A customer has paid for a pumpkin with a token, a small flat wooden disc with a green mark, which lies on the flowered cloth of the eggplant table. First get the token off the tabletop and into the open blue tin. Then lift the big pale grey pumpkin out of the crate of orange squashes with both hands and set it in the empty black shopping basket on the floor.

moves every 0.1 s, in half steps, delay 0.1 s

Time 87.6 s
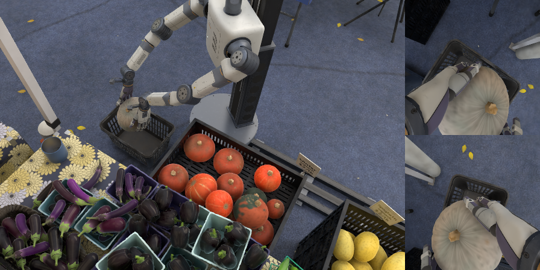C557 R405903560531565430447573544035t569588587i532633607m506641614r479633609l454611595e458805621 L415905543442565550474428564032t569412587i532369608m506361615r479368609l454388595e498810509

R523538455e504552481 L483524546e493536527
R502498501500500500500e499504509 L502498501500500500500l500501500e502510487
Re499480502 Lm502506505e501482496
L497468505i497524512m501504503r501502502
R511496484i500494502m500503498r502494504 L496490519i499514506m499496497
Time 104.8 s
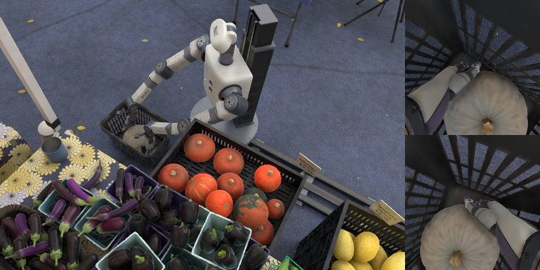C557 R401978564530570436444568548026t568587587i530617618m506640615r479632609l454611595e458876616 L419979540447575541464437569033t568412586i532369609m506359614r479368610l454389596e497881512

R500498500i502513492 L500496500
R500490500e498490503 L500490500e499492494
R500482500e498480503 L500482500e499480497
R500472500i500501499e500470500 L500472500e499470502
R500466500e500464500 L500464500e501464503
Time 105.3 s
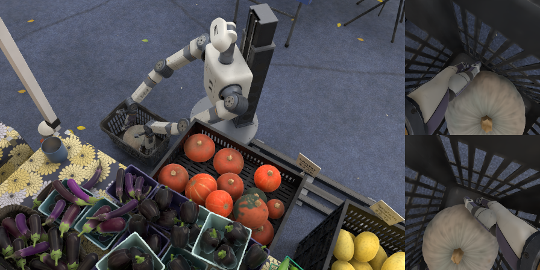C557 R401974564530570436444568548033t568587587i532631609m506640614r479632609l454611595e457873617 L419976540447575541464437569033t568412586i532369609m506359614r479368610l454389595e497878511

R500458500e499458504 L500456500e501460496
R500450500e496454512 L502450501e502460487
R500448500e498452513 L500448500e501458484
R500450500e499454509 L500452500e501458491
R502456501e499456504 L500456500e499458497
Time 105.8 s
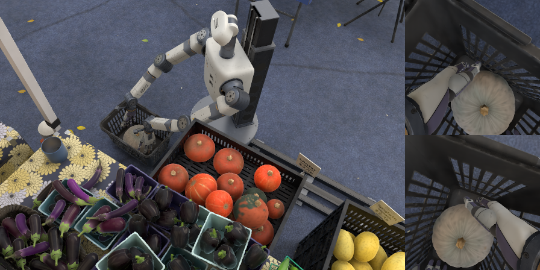C557 R401962564530570436444568548033t568587587i532631609m506640614r479632609l454611595e457862619 L419964540447575541464437569033t568412586i532369609m506359614r479368610l454389595e497868508

R500458500e501456503 L501458498e501458498
R500460500e501460498 L500460500e501458503
R500458500e500458500 L500458500e500458500
R502460501e500458500 L502458501e501456503
R500458500e500456500 L501456498e500456500
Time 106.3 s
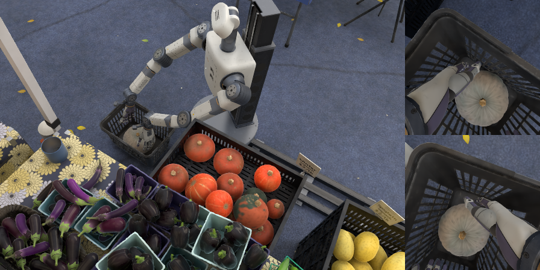C557 R401952564530570436444568548033t568587587i532631609m506640614r479632609l454611595e457851619 L419953540447575541464437569033t568412586i532369609m506359614r479368610l454389595e497857508

R500456500e501456498 L500458500e501454503
R500454500e501456503 L500456500e500456500
R500456500e500456500 L500456500e500456500
R500458500e501456498 L500456500e499456502
R500456500e500456500 L500456500e500456500
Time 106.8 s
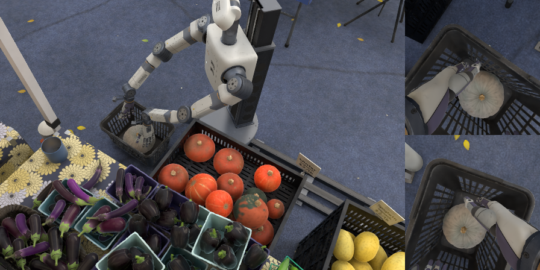C557 R401940564530570436444568548033t568587587i532631609m506640614r479632609l454611595e457840619 L419942540447575541464437569033t568412586i532369609m506359614r479368610l454389595e497846508

R500456500e501456503 L499456502e500456500
R500458500e499456502 L500458500e500458500
R501460498e500458500 L500458500e501458503
R500456500e502456501 L500456500e501456498
R500456500e500456500 L500456500e500456500
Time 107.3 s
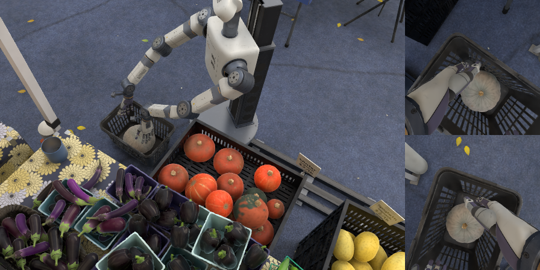C557 R401931564530570436444568548033t568587587i532631609m506640614r479632609l454611595e457831619 L419932540447575541464437569033t568412586i532369609m506359614r479368610l454389595e497837508

R500460500e501458498 L500460500e499456504
R500460500e501458498 L500460500e501456503
R500456500e502456501 L500456500e500456500
R500456500e500456500 L500456500e500456500
R500456500e501456503 L500456500e501456498
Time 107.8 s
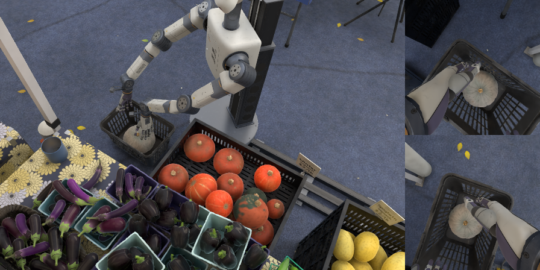C557 R401919564530570436444568548033t568587587i532631609m506640614r479632609l454611595e457818619 L419920540447575541464437569033t568412586i532369609m506359614r479368610l454389595e497824509

R500458500e500456500 L500458500e500456500
R500458500e500458500 L500458500e500456500
R500458500e500458500 L500458500e502458501
R500458500e500458500 L500458500e502458501
R500458500e500458500 L500458500e502458501
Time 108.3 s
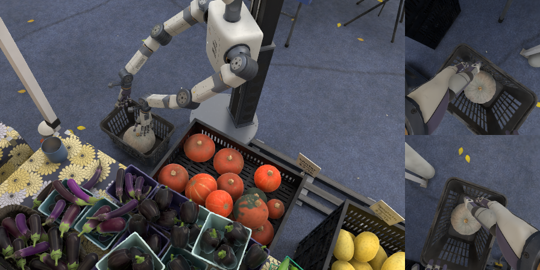C557 R401908564530570436444568548033t568587587i532631609m506640614r479632609l454611595e457807619 L419909540447575541464437569033t568412586i532369609m506359614r479368610l454389595e497813509

R500462500e501460496 L500462500e499458504
R500468500e504464488 L500468500e500456514
R500476500e505472486 L500476500e499462519
R500486500e503482492 L502486501e499476512
Re501494498 Le499492502
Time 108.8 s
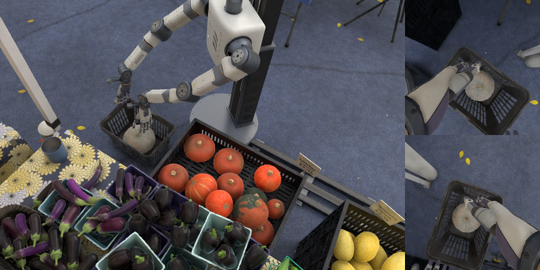C557 R401901564530570436444568548033t568587587i532631609m506640614r479632609l454611595e457800617 L419902540447575541464437569033t568412586i532369609m506359614r479368610l454389595e497805511

L498498499
L498498499
hold
hold
hold
R500494500e501494503 L500494500e502496501
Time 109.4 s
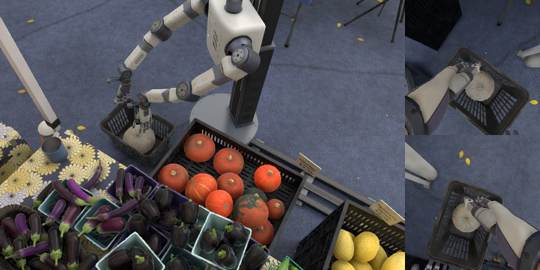C557 R401901564530570436444568548033t568587587i532631609m506640614r479632609l454611595e457799616 L419902540447575541464437569033t568412586i532369609m506359614r479368610l454389595e497804511

R500482500e501482503 L500482500e502484501
R500466500e499466502 L500466500e500466500
R500452500e497454508 L500452500e500458493
R500444500e497448515 L500444500e501456484
R500448500e498452513 L500448500e502458487
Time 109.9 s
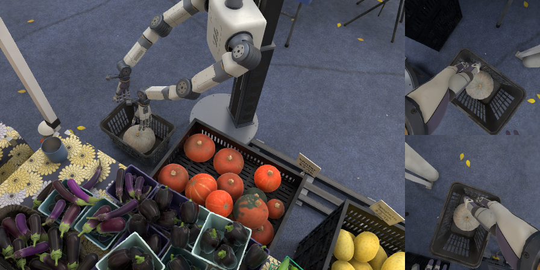C557 R401893564530570436444568548033t568587587i532631609m506640614r479632609l454611595e457793617 L419894540447575541464437569033t568412586i532369609m506359614r479368610l454389595e497798510

R500454500e498456506 L501454498e500458493
R500460500e500458500 L500460500e501458503
R500460500e500458500 L500460500e501458503
R500458500e500458500 L501458503e500458500
R500458500e502458501 L500458500e500458500
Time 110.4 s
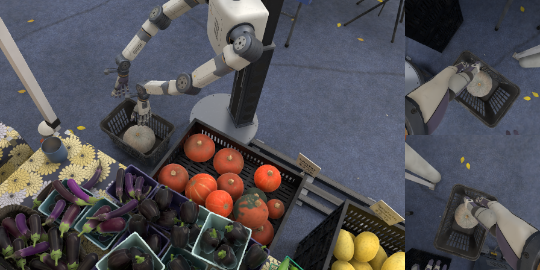C557 R401880564530570436444568548033t568587587i532631609m506640614r479632609l454611595e457780619 L419882540447575541464437569033t568412586i532369609m506359614r479368610l454389595e497786508

R500464500e503462492 L500464500e500456510
R501478498e506472485 L500478500e500460522
Re504486488 Le499478516
hold
hold
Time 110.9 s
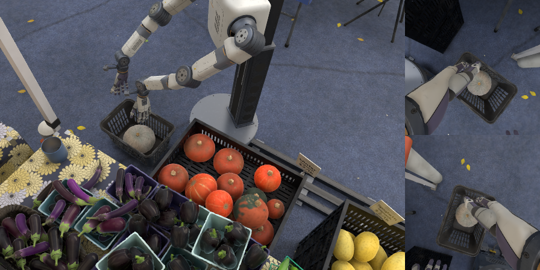C557 R401875564530570436444568548033t568587587i532631609m506640614r479632609l454611595e457774616 L419877540447575541464437569033t568412586i532369609m506359614r479368610l454389595e497779511

hold
hold
R501486496503496507500 L505486489497510501500
R501474491505494511500 L509476480494520501500
R502466487506492512500 L513470470492524502500
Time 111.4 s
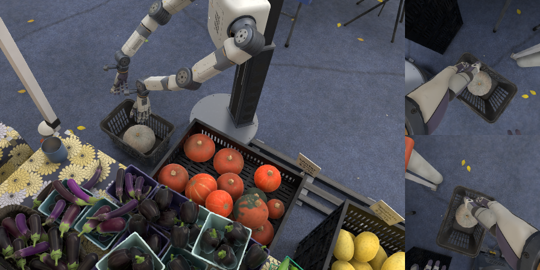C557 R401873563529572438441565548033t568587587i532631609m506640614r479632609l454611595e456772620 L420875538450575542469439572033t568412586i532369609m506359614r479368610l454389595e498780504

R503466485506492512500 L513468475493526503500
R503460485507490515500 L514462469492530502500
R504456483510490517500 L516456463489534502500
R503448478512488518500 L518452459489538502500
R506448477512488518500e481466516 L521452459489538502500
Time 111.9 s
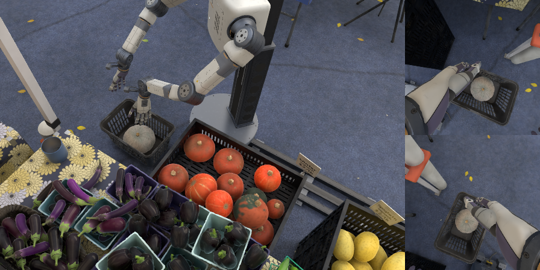C557 R402864560524580445430554547033t568587587i532631609m506640614r479632609l454611595e453767626 L424866531459578547488444582033t568412586i532369609m506359614r479368610l454389595e500780488

R505448479509488518500 L520452460489538502500
R505450479509488518500 L518452459489538502500e505466426
R505450479512488518500 L518452459489540502500e506462429
R503448478512488518500 L518450459489540502500e508460432
R505450479512486518500 L520450460489538502500e511462437
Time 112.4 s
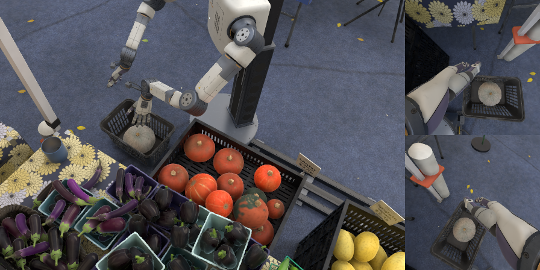C557 R402850554515589456417535543033t568587587i532631609m506640614r479632609l454611595e449759630 L430853520476583550521454586033t568412586i532369609m506359614r479368610l454389595e503771465

R505452479510486517500 L519452462489538502500e512460440
R505450479511488520500 L520452460489538502500e511456442
R505450479511488520500 L517450461489540502500
R506450477512488518500 L518450459489540502500
R506450477512488518500 L519452462489538502500
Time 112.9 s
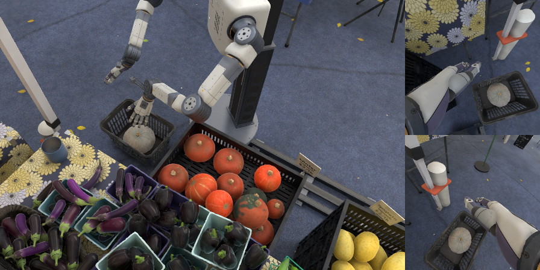C557 R403839550505594465409518537033t568587587i532631609m506640614r479632609l454611595e447755630 L435841511489587548547462580033t568412586i532369609m506359614r479368610l454389595e505762453

R506450477512488518500 L520452460489538502500
R506452480509488518500e488476489 L519452462489538502500
R506450480509486518500 L520450460487538501500
R506450480512486518500 L521452463487538501500
R506452480512488518500 L521452463489538502500
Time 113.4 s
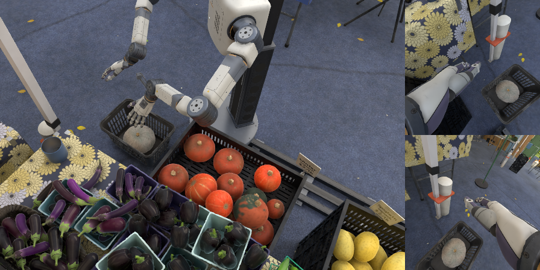C557 R404825544491597475404498526033t568587587i532631609m506640614r479632609l454611595e444749627 L441828500504592538574472561033t568412586i532369609m506359614r479368610l454389595e512748439

R505452479511488520500 L519452462489540502500e526448462
R505450479511488520500 L520450460489540502500e527446465
R505450479512488518500 L521450463489538502500
R505452479512488518500 L521450463489538502500
R506454480512488518500e490474483 L521454463489538502500
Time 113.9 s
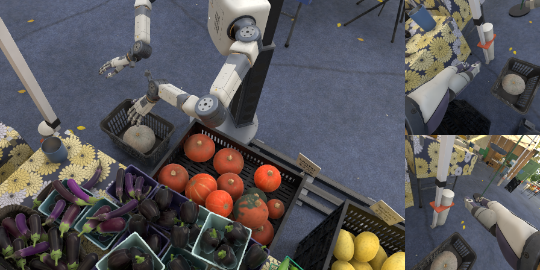C557 R405813540477596483403480515033t568587587i532631609m506640614r479632609l454611595e441745623 L447816490513596526591478535033t568412586i532369609m506359614r479368610l454389595e520736431

R506452480511488520500e489472480 L521452463489538502500
R505450479511488520500 L521452463487538501500
R506452480512488518500 L521452463487538501500
R506452480512488518500 L521452463489538502500
R505456482510488517500 L522454464490536500500
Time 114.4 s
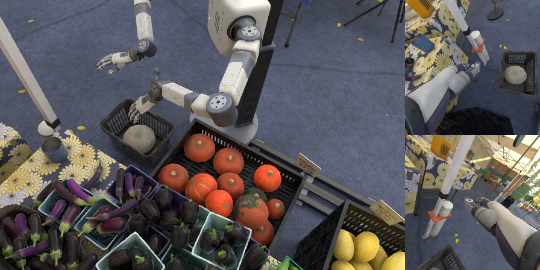C557 R406801535464593489407465503033t568587587i532631609m506640614r479632609l454611595e439739619 L452805481517598512598482508033t568412586i532369609m506359614r479368610l454389595e527728426

R504458483509488516500e494474484 L520456468490536500500
R503464485507490515500 L516464473492530502500
R503468485508492513500 L513470475492526502500
R504474488508494510500 L514474476493522500500
R502474489506494509500 L512472479493522500500
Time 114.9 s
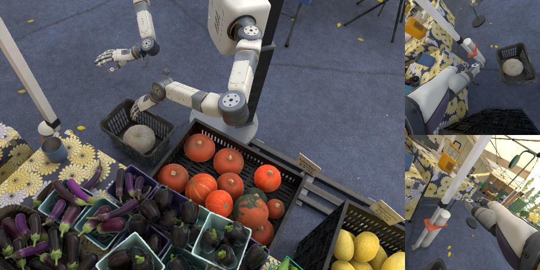C557 R407792531453588493412453492033t568587587i532631609m506640614r479632609l454611595e438734615 L456795473517599499597483482033t568412586i532369609m506359614r479368610l454389595e536721423

R502484494503496507500 L509482487
L502492497499506502500
R500500500
L500502500500500500500
hold
B500500502
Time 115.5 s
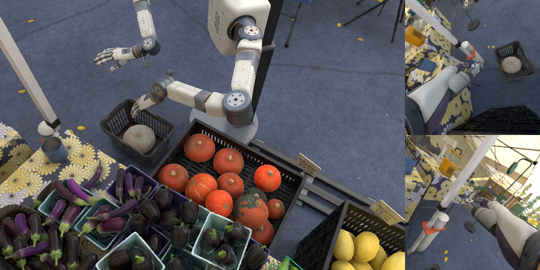C557 R407789530450587493414450489033t568587587i532631609m506640614r479632609l454611595e438733614 L458792470517599496595483475033t568412586i532369609m506359614r479368610l454389595e540719422

B500500509
B500500519
B500500529
B500500539
B500500549
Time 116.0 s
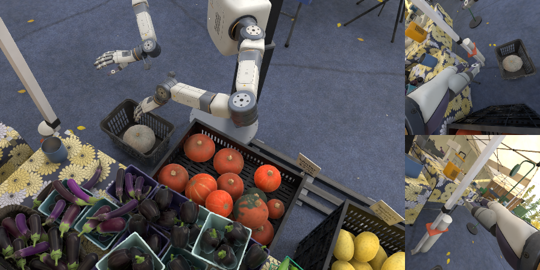C557 R408789523451587491415450485033t568587587i532631609m506640614r479632609l454611595e436733608 L462792466517598496596483479033t568412586i532369609m506359614r479368610l454389595e546719421

B500500557
B500500565
B500500571
B500500576
B500500579
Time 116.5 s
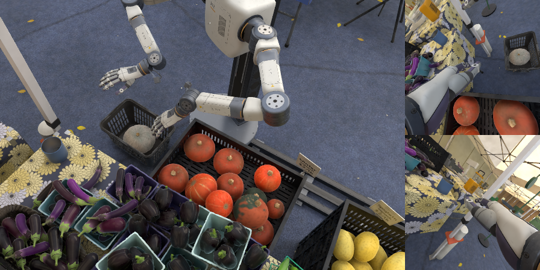C557 R422789490454587480421450465033t568587587i532631609m506640614r479632609l454611595e428733575 L488793447517599500598483503033t568412586i532369609m506359614r479368610l454389595e584719424

B500500584
B500500586
B500500587
B500500584
B500500582
